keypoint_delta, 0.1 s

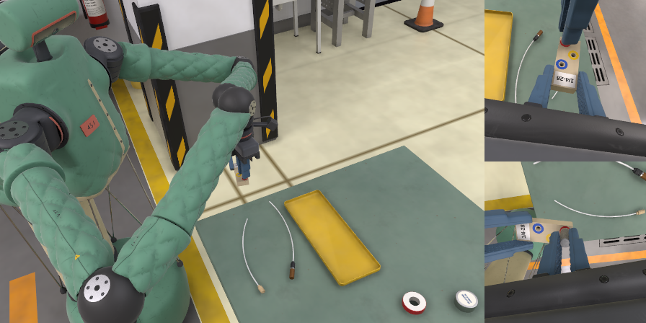R -61 764 869, 0 100 0, 47 0 -88, 12. L -76 789 927, 13 54 -83, -99 0 -15, 31. Camera 984, -5 64 76, 100 9 0

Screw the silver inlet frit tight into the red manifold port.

R500501499515499493485499509 L500500500531499504469499495
